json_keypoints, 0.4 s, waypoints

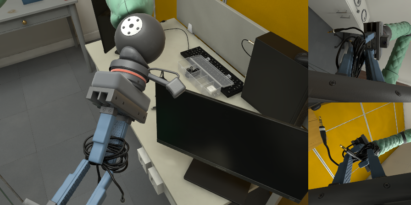R 577 91 593, 9 100 1, -99 8 11, 31. L 581 117 602, 0 -90 -45, -24 -43 87, 23. Camera 742 -66 951, -25 65 -72, 95 31 -5
{"right": {"points": [566.4, -28.9, 591.1, 601.8, 88.5, 589.6, 551.7, 92.8, 595.4]}, "left": {"points": [580.5, 224.7, 655.7, 575.9, 107.9, 621.2, 586.1, 126.7, 583.5]}}

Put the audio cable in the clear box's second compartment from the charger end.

{"right": {"points": [568.4, -19.4, 595.3, 603.3, 98.1, 594.2, 554.2, 102.3, 600.0]}, "left": {"points": [581.2, 224.1, 654.5, 576.1, 107.2, 620.4, 586.2, 125.7, 582.6]}}
